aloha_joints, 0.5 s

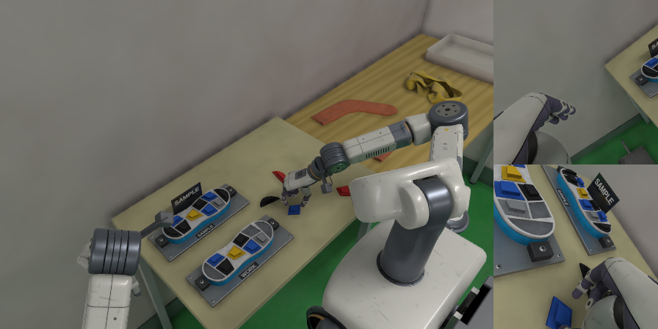R joints 106 69 -123 124 69 -37 26, 475 -226 39, 0 0 -100, 79 62 1, 23, tips 15 20 125, 15 73 126, 6 43 74, -10 40 66, -21 39 59. L joints 98 77 -59 119 86 -95 40, 451 349 313, 0 0 -100, -100 0 0, 96, tips 15 12 123, 21 -106 124, 4 -106 125, -13 -107 122, -28 -104 102. Torso joints 657. Camera -57 443 1010, 55 -48 -68, -69 -73 -4
[1.707, 1.351, -1.023, 2.078, 1.501, -1.665, 0.695, 1.00, 0.015, 0.012, 0.123, 0.021, -0.106, 0.124, 0.004, -0.106, 0.125, -0.013, -0.107, 0.122, -0.028, -0.104, 0.102, 1.845, 1.202, -2.140, 2.157, 1.197, -0.643, 0.449, 0.24, 0.015, 0.020, 0.125, 0.015, 0.073, 0.126, 0.006, 0.043, 0.074, -0.010, 0.040, 0.066, -0.021, 0.039, 0.059, 0.657]

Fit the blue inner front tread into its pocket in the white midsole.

[1.707, 1.350, -1.024, 2.078, 1.500, -1.665, 0.696, 1.00, 0.015, 0.012, 0.123, 0.021, -0.106, 0.124, 0.004, -0.106, 0.125, -0.013, -0.107, 0.122, -0.028, -0.104, 0.102, 1.817, 1.198, -2.142, 2.152, 1.151, -0.634, 0.481, 0.15, 0.015, 0.026, 0.125, 0.015, 0.066, 0.126, 0.006, 0.043, 0.074, -0.010, 0.040, 0.065, -0.021, 0.039, 0.059, 0.657]
